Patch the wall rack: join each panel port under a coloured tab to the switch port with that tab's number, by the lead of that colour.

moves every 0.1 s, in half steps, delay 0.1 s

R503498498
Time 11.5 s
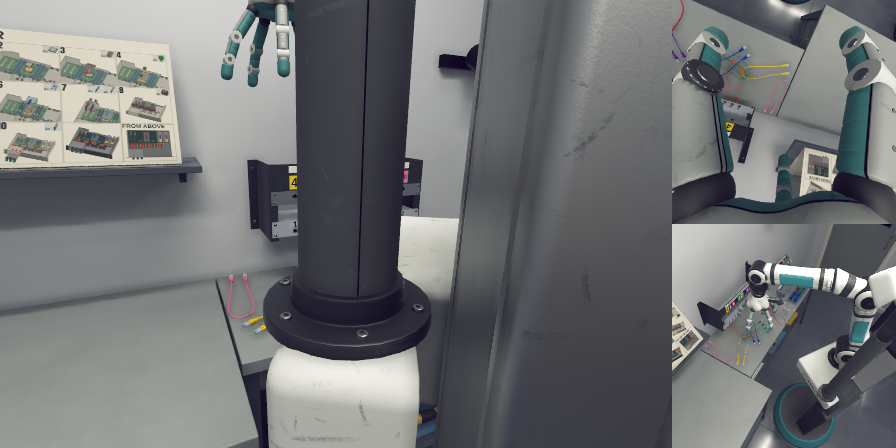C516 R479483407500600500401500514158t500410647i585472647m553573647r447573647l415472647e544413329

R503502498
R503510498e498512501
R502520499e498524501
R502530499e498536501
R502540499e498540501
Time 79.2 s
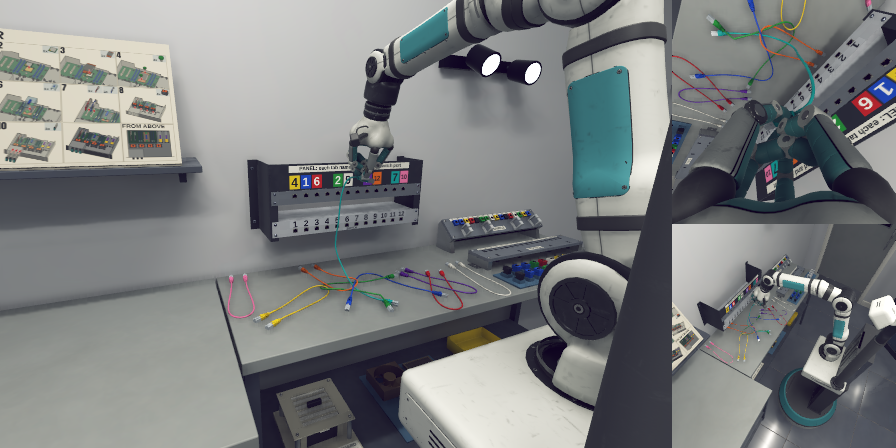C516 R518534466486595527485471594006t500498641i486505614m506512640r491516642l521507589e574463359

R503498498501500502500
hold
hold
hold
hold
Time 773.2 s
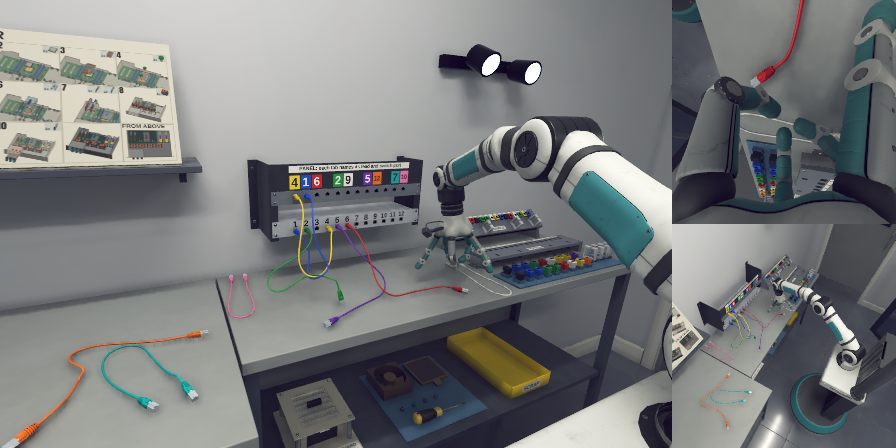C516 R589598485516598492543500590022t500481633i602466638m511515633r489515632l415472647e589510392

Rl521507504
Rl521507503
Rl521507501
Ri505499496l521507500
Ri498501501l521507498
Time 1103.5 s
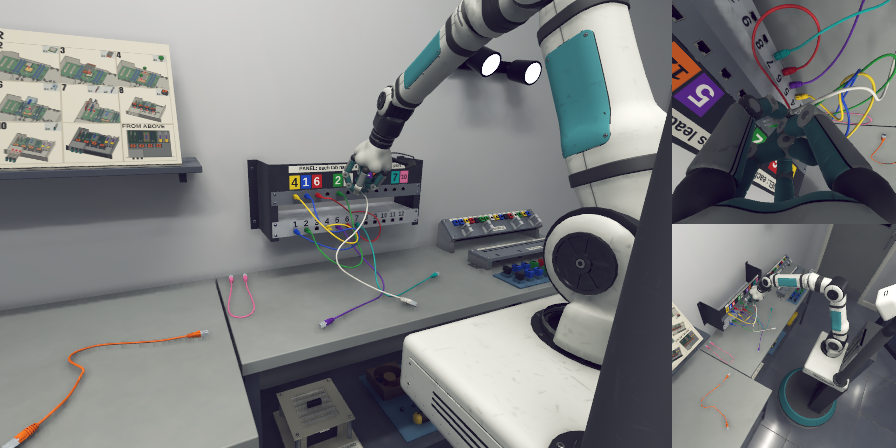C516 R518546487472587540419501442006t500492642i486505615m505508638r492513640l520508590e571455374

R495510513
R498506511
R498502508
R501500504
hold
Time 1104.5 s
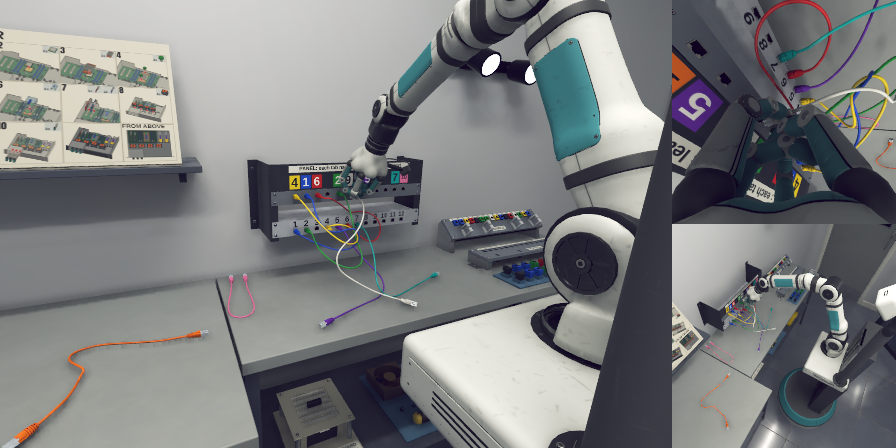C516 R516550491472587540419501442006t500492642i486505615m505508638r492513641l520508590e569457378

R498498504508504490500
R496496505510504486500
R496496505508504487500
R496496505
R498498504503502498500
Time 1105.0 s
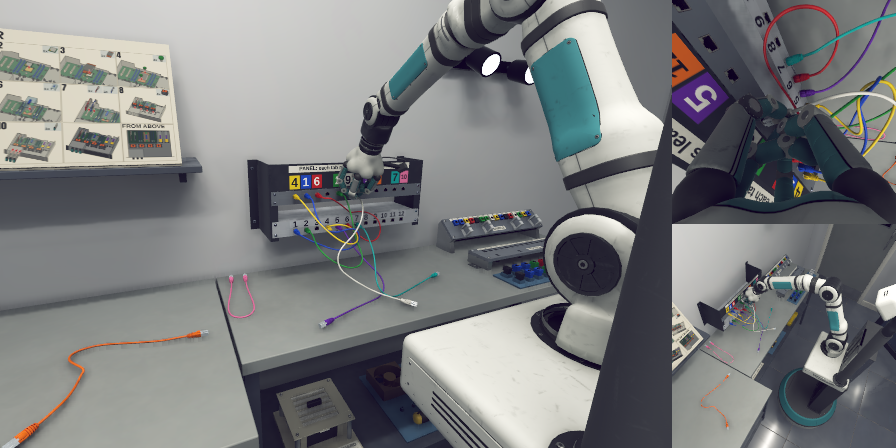C516 R515549493480587545418510444006t500492642i486505615m505508638r492513640l520508590e567457378

R501498504
R502500503
hold
R502502503
R505502504
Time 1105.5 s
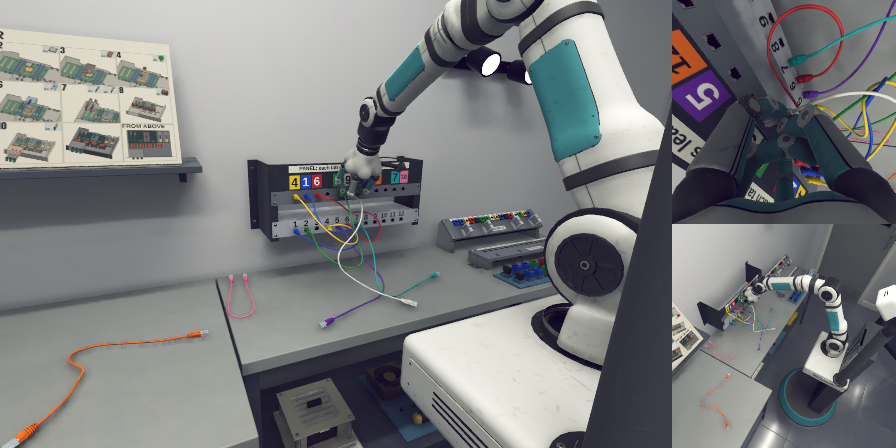C516 R515550494482586547417513445006t500492642i486505615m506508638r492513640l520508590e566458379

R505502504
R507502503
R507500503
R507500503
R507500503
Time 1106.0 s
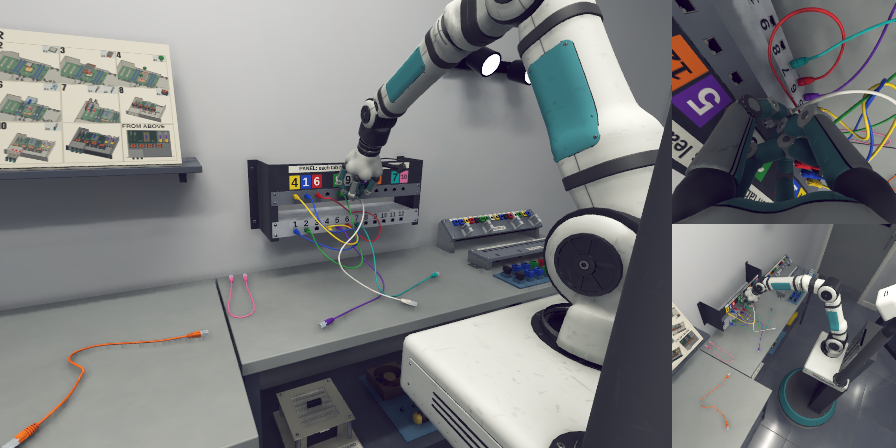C516 R515550495482586547417513445006t500493642i486505615m506508638r493514640l520508590e566458379

hold
R506500501500502500500
R503500501500506500500
R500498500498508501500
R500498500500506500500
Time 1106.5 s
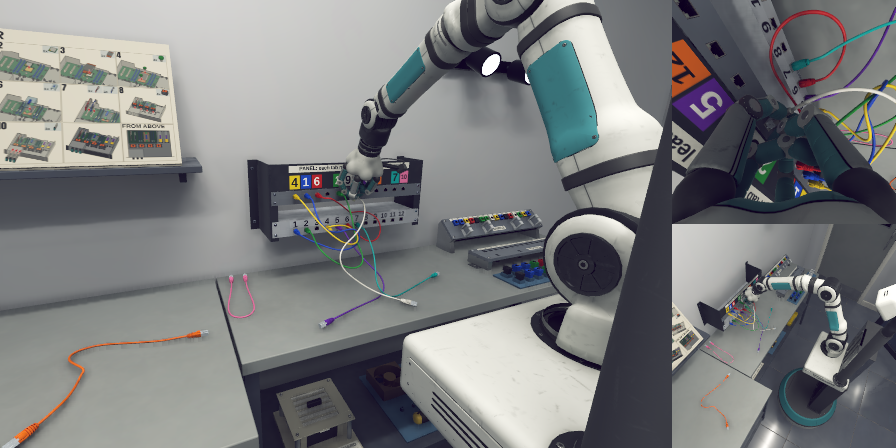C516 R516550495483586548416513447006t500492642i486505615m506507638r494514640l520508590e566458379

R500500500500506500500
R500498500500508500500
R498498501500510500500
R497498499500510500500
R497498499500508500500
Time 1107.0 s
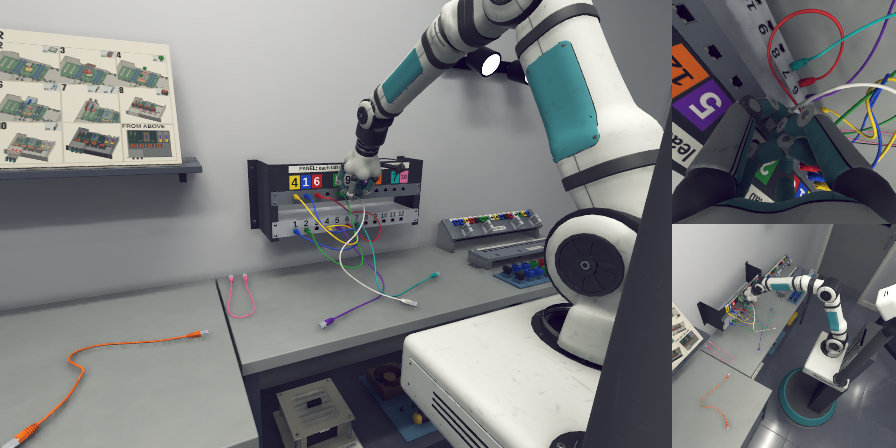C516 R515550495486586548413512452006t500492642i486505615m506507638r494514640l520508590e565458379

R497500499500508500500
R496498501500508500500
R496498501500508500500
R496498501501508502500
R497498502501506502500
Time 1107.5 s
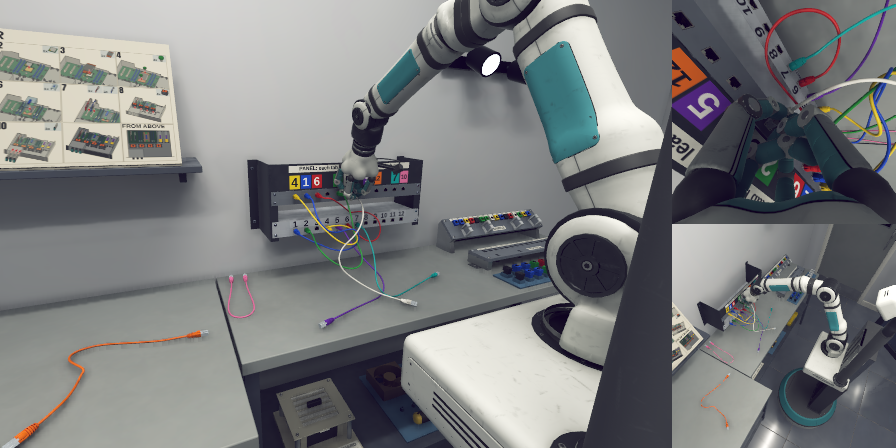C516 R515550495490587549410512459005t500493641i486505615m506507638r494514640l520508590e564458380

hold
hold
hold
hold
R497498502500504500500
R494498502500506500500
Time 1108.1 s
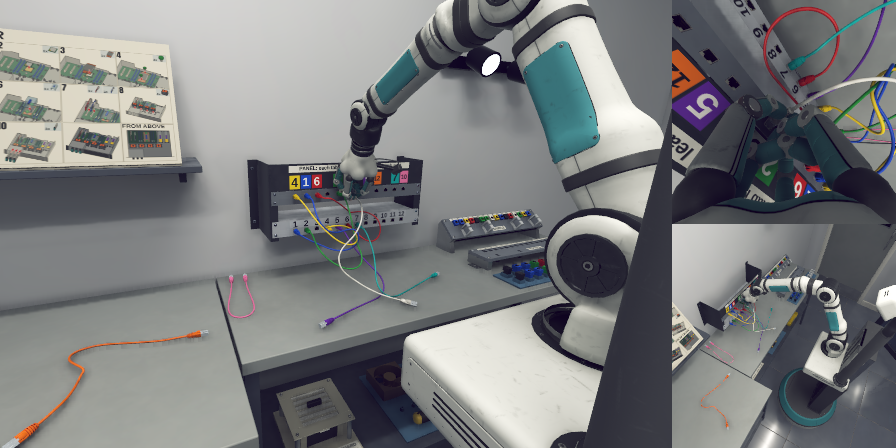C516 R514550494491586549408512462006t500492642i486505615m506507638r494513640l520508590e564459380

R492498503502508499500
R492496503502508499500
R492496503501506502500
R491496504502504503500t500517487
R492494503505502504500
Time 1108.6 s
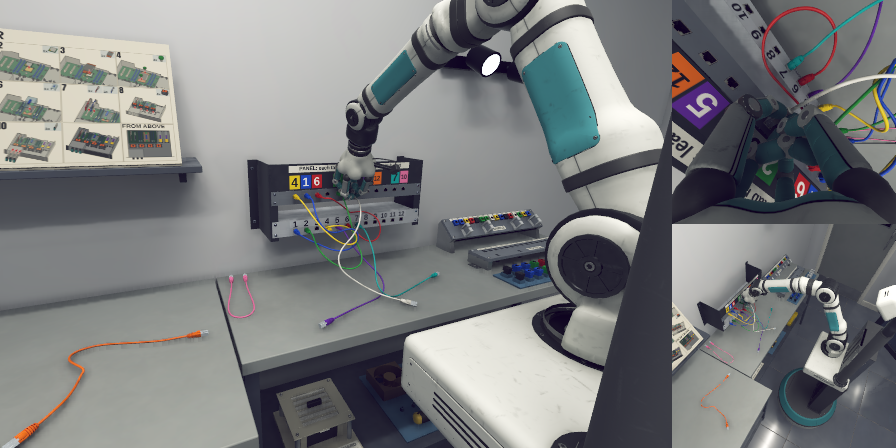C516 R514550494494586550406512468005t500492642i486505615m506507638r494513640l520508590e563459380

R492494503507500503500
R492492503507500503500r501487493
R492492503507500503500
R493490504
R494490506500500500500
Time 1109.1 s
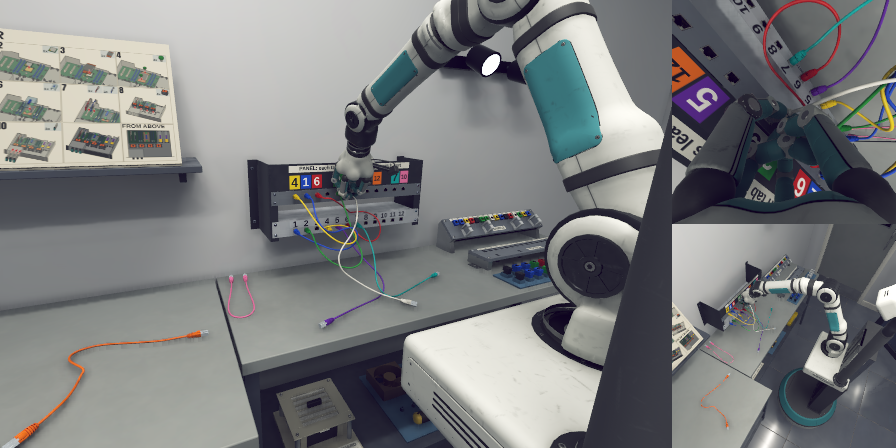C516 R513549494493584554406512469005t500491642i486505615m506507638r493512640l520508590e563458378

hold
R496490508
hold
R496492505
hold
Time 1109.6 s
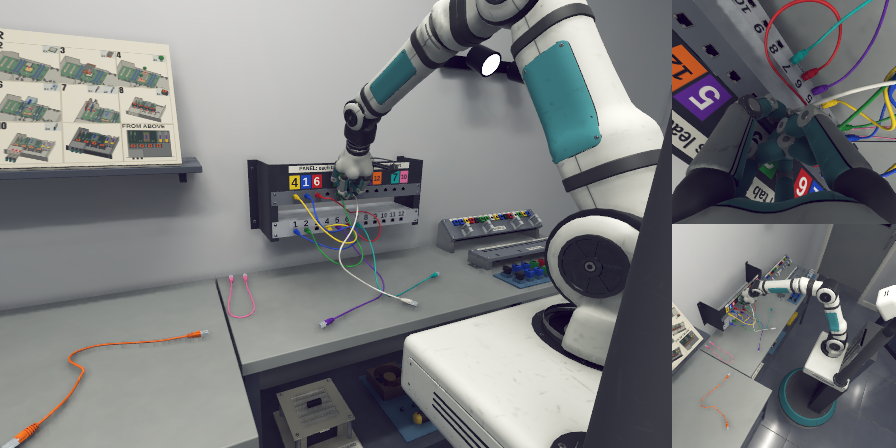C516 R512549495494585553406512469005t500491643i486505615m506507637r494512640l520508590e563458379

hold
R496492508
R494492509
R493490512
R492490513
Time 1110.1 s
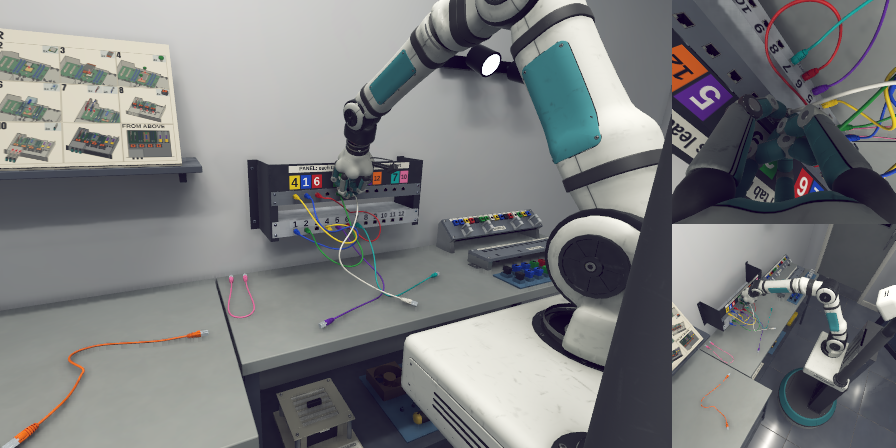C516 R512549495494585553406512469005t500491643i486505615m506507637r494512640l520508590e563459379

R492492513504498502500
R492494513
R490494514505500504500
R490494517
R489492519
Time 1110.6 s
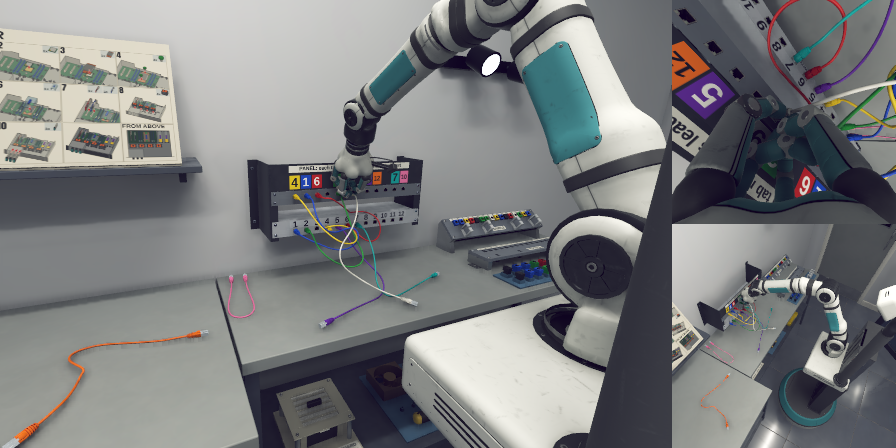C516 R512548496493584554406512469004t500491643i486505615m507506637r494511640l520508590e562459380

R487492521504500502500
hold
R489494519r500491495
Rt500515490
hold
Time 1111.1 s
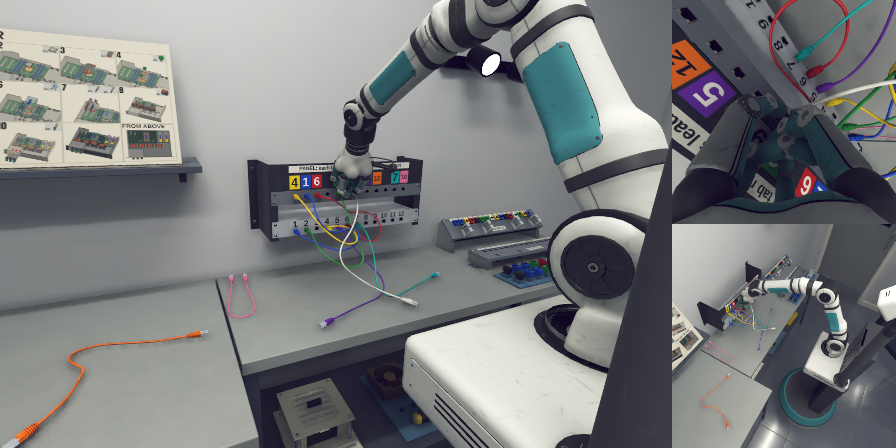C516 R512548496493583555406512469004t500490643i486505615m507505637r496511639l520508590e562459380

hold
R490494514
R492496510
R496496508t500513491
R498496504r500492496
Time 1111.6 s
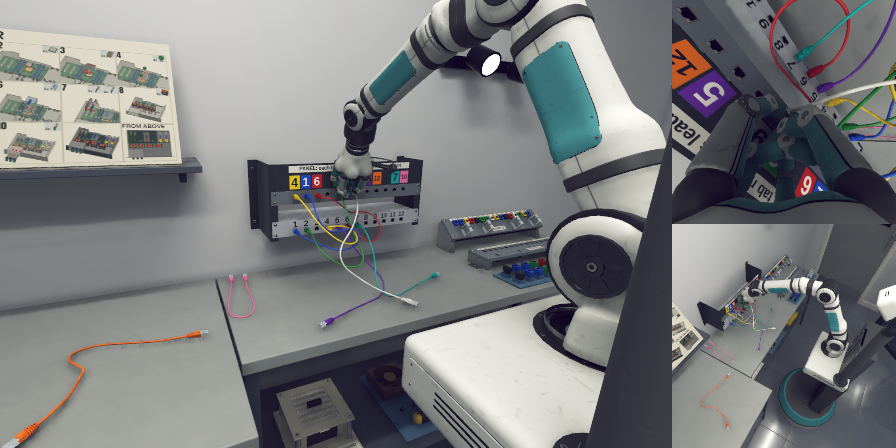C516 R512548496493583555406512469004t500490643i486505615m507505637r496511639l520508590e562459379

R500496500
R502496496500500500500
R503498493
R504498492
R506498491
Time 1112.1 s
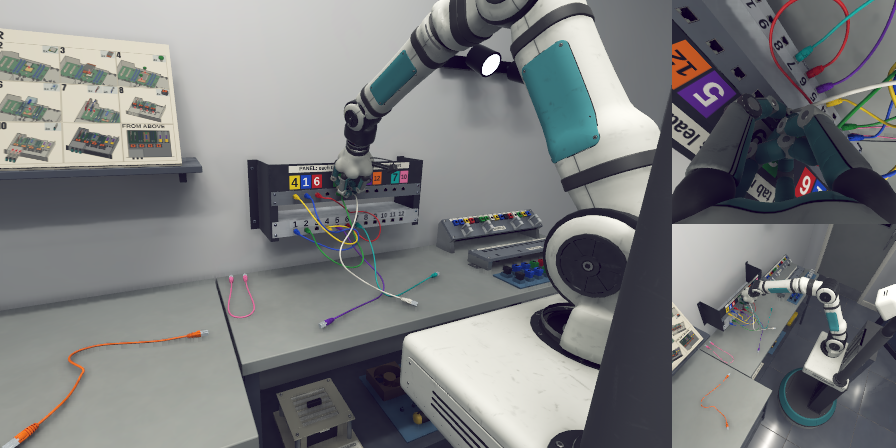C516 R512548496493583555406512469004t500491643i486505615m506506637r495511640l520508590e563458378

hold
hold
Rt500513491
Rr501492496
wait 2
Rt500489502m505507502r496505500
Rm508511507r493507503
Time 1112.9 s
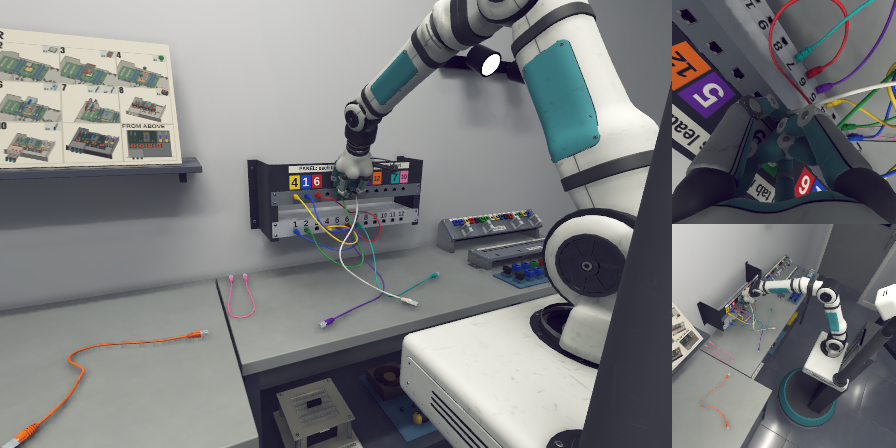C516 R512548496492583555406512469004t500491643i486505615m505507638r494512640l520508590e563458378

Rr492508505
Rt500489501m503504504r499499502
Rt500493500m500500502r503494500
R500500500t500498499m499500502r503494500
Rt500503497m499500502r504494500
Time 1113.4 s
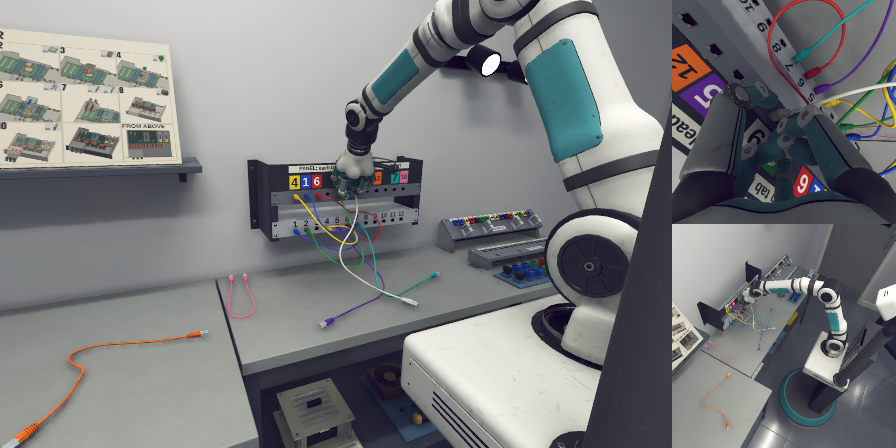C516 R513548495493583555406512469022t500475644i486505615m510512642r490514643l520508590e564458378

Rt500505497m499500502r502498501
Rt500505496m499501502r500500502
Rt500504497m500502503r499502503
Rt500503498r498502503
Rr498503503
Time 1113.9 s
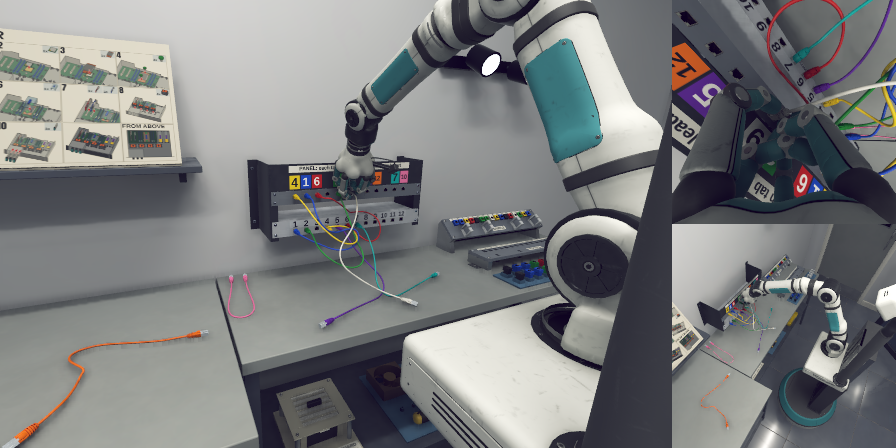C516 R512548495492583555406512469016t500481640i486505615m510512645r492512645l520508590e563458378

R503498501m499501500r499501501
R504490495499500498500
R508480490t500500501r500499499
R508474487497502499500t500499501
R513474484494502499500t500499501
R525474476493500500500t500499501
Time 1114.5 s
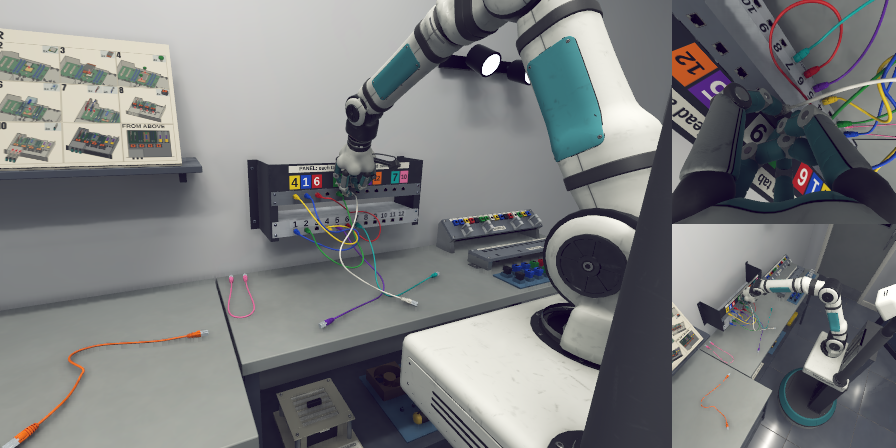C516 R513545493493584554406513469017t500483640i486505615m510513646r490513647l520508590e564457376

R540474470490500500500t500499502
R552476467487502502500t500500501
R560482464485502503500t500502497
R564484462485502503500t500500498
R564484462485504503500
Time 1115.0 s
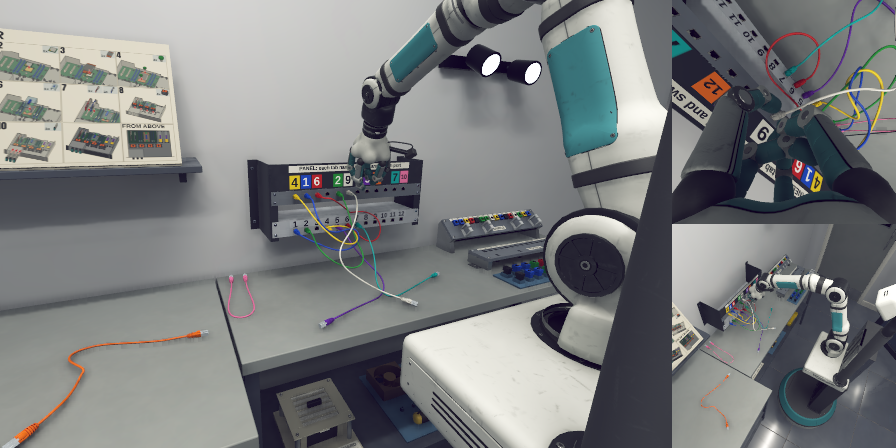C516 R524539485493589546405509469018t500482641i486505615m510513646r490513646l520508590e570453369

R562482463485504503500t500501498
R563482465485504503500
R562484463485502503500
R559486465485502503500t500502497
R538488477t500501498
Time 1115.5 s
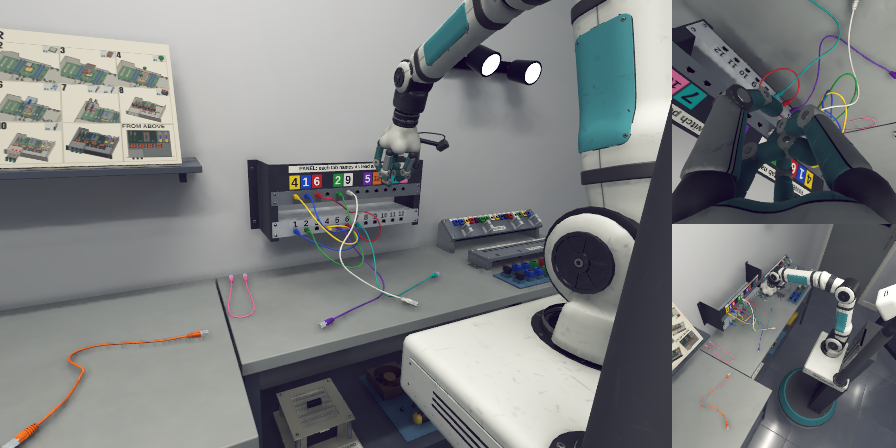C516 R540536475492594533404502471017t500484638i486505615m510513646r490513646l520508590e577450361

hold
R503500498
hold
hold
hold
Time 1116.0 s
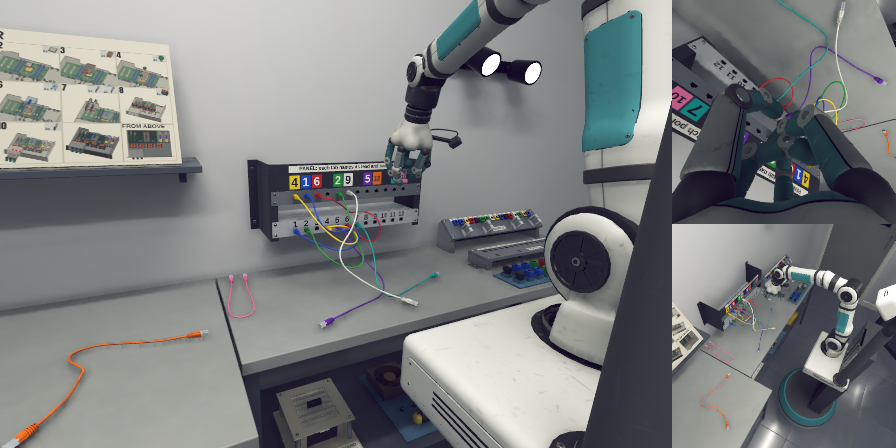C516 R544535473491595530404500471016t500485636i486505615m510513646r490513646l520508590e578450359

R524518489496526505500t500505497i536488532m497497490r503497490l467488550
R544538480493552512500t500502497i597468533m498498487r502498487l405468561
R554546476493560514500t500497497i617463513m501502488r499502488l370457534
R554546476493560514500t500495498m503504494r495506497
R554546476493562514500m503504498r497505498
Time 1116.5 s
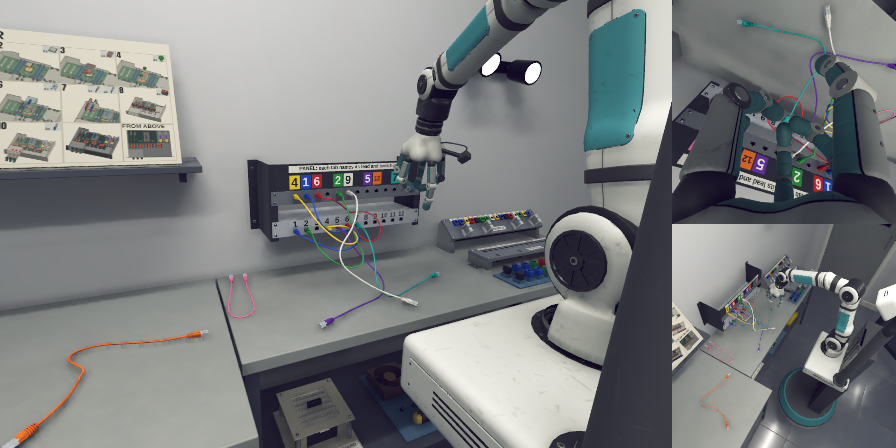C516 R552541469494596528400493501011t500486633i561480653m508511635r492511635l449483654e579450358

R551548475493562512500i515495491
R541548479494562509500t500498501i510496492l491497493
R532546483493562507500i508497493m501501500
R518546490493562504500t500500499
R506548494491560501500
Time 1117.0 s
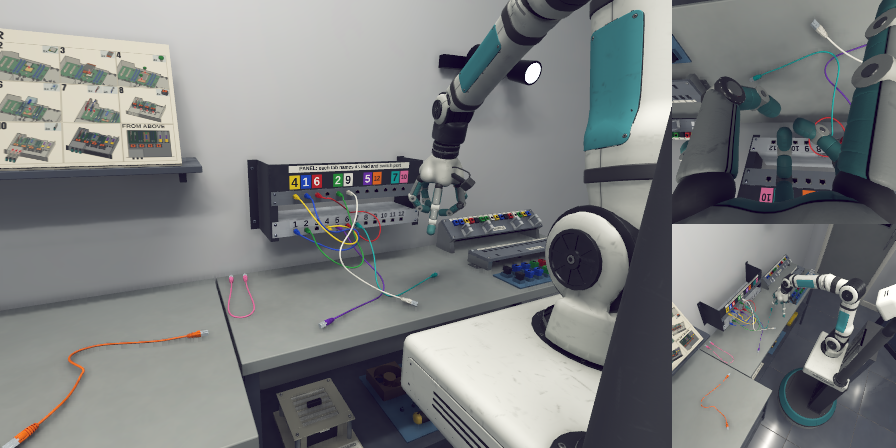C516 R564556464500597524421485560022t500480634i609464633m511515633r489516633l387463629e580450358

R496548498488560501500
R491546501486562500500
R488546503489562498500
R487548502492562496500
R488546501494562494500
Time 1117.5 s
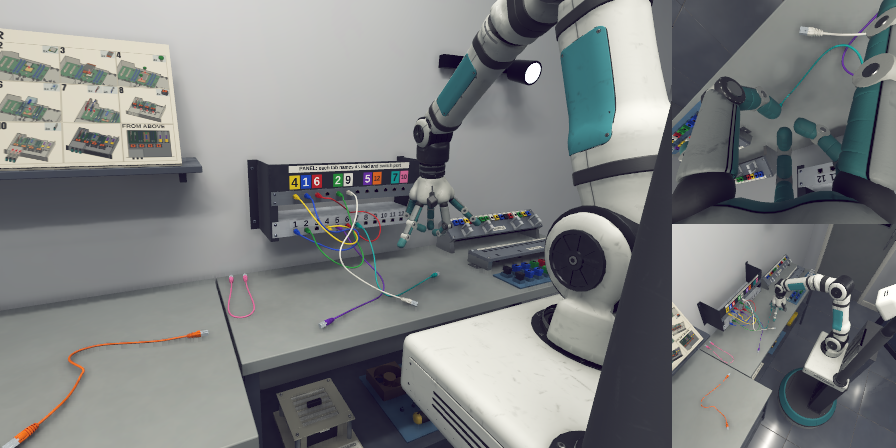C516 R562569464511599511466493594022t500481632i610464632m511516633r489516633l387463629e576453371

R488546501494562492500
R488546501493562490500
R489544502494558492500
R496526501497536495500
hold
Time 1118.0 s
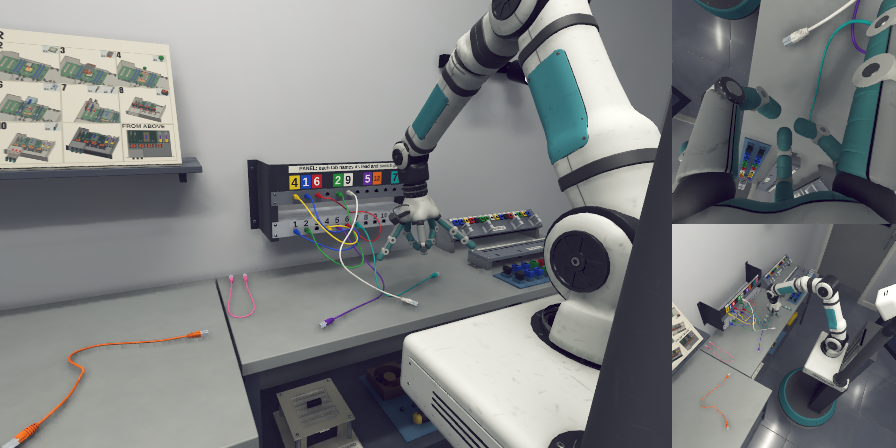C516 R559581464521598496520500598022t500481632i610464632m511516633r489516633l387463629e570460385

hold
R502498499
Ri506498494l498500498
Ri497501503l507502506
Ri495502504l517506513
